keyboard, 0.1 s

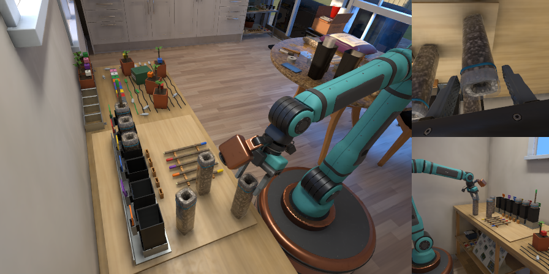R 165 545 415, -33 91 -26, 61 0 -80, 63. Camera 1490, 5 67 74, 100 -8 0

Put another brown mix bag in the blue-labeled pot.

-
